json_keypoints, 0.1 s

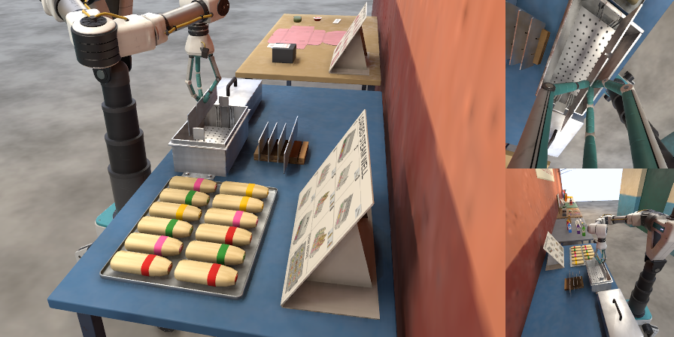R 391 -86 182, -3 2 -100, -99 -15 2, 0, tips 0 -6 199, 4 3 199, -4 3 199. Base. Camera 1038 -1284 689, -33 81 -49, 93 37 -1
{"arm": {"points": [394.1, -89.0, 301.6, 401.0, -84.7, 181.4, 381.2, -87.8, 181.9], "thumb": [0.0, -6.5, 198.8], "index": [4.1, 3.3, 199.2], "middle": [-3.9, 3.3, 199.0]}, "base": [0.0, 0.0, 0.000]}

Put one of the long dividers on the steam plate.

{"arm": {"points": [395.5, -89.3, 288.5, 410.8, -84.6, 168.1, 373.5, -90.4, 169.0], "thumb": [0.0, 10.2, 192.4], "index": [-15.3, -8.9, 189.6], "middle": [14.4, -8.1, 189.7]}, "base": [0.0, 0.1, 0.000]}
